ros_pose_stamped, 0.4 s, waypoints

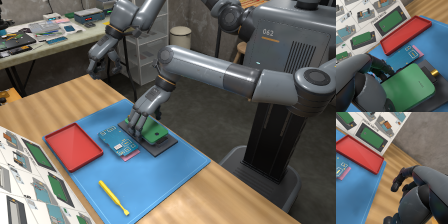R 517 -451 931, -1 0 -100, 97 -25 0, 30, tips 17 15 108, 27 78 109, 6 44 75, -13 40 67. L 536 -236 845, 0 -8 -100, -100 8 0, 87, tips 17 5 123, 28 -98 125, 6 -99 125, -17 -99 121. Camera 933 226 1355, -58 -54 -61, -67 74 -1
right_pose: {position: {x: 0.5172, y: -0.4507, z: 0.9315}, orientation: {x: -0.789, y: -0.614, z: 0.004, w: 0.000}}
right_gripper: {position: 0.0296}
right_thumb: {thumb_x: 0.0168, thumb_y: 0.0146, thumb_z: 0.1079}
right_index: {index_x: 0.0268, index_y: 0.0777, index_z: 0.1093}
right_middle: {middle_x: 0.0056, middle_y: 0.0435, middle_z: 0.0751}
right_ring: {ring_x: -0.0131, ring_y: 0.0402, ring_z: 0.0669}
left_pose: {position: {x: 0.5358, y: -0.2358, z: 0.8450}, orientation: {x: 0.676, y: -0.736, z: 0.027, w: 0.027}}
left_gripper: {position: 0.0874}
left_thumb: {thumb_x: 0.0170, thumb_y: 0.0054, thumb_z: 0.1234}
left_index: {index_x: 0.0283, index_y: -0.0982, index_z: 0.1249}
left_middle: {middle_x: 0.0056, middle_y: -0.0986, middle_z: 0.1245}
left_ring: {ring_x: -0.0172, ring_y: -0.0988, ring_z: 0.1210}

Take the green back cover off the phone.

right_gripper: {position: 0.0298}
right_thumb: {thumb_x: 0.0166, thumb_y: 0.0144, thumb_z: 0.1079}
right_index: {index_x: 0.0269, index_y: 0.0777, index_z: 0.1097}
right_middle: {middle_x: 0.0056, middle_y: 0.0435, middle_z: 0.0755}
right_ring: {ring_x: -0.0131, ring_y: 0.0409, ring_z: 0.0665}
left_pose: {position: {x: 0.5360, y: -0.2360, z: 0.8448}, orientation: {x: 0.676, y: -0.736, z: 0.027, w: 0.027}}
left_gripper: {position: 0.0697}
left_thumb: {thumb_x: 0.0171, thumb_y: -0.0051, thumb_z: 0.1235}
left_index: {index_x: 0.0279, index_y: -0.0906, index_z: 0.1250}
left_middle: {middle_x: 0.0056, middle_y: -0.0894, middle_z: 0.1245}
left_ring: {ring_x: -0.0169, ring_y: -0.0896, ring_z: 0.1210}
